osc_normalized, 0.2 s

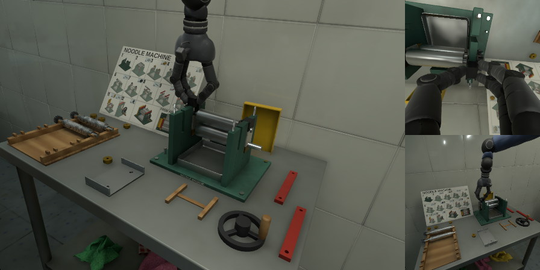R 761 -456 992, 17 -4 -98, 44 89 4, 18, tips 0 -23 176, 15 19 178, -15 18 178. Camera 60 -482 1193, 91 -1 -42, 3 -100 8

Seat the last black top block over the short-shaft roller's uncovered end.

[-0.001, 0.003, -0.030, 0.000, 0.000, 0.000, 0.95, 0.000, 0.000, 0.000, 0.000, 0.000, 0.000, 0.000, 0.000, 0.000]
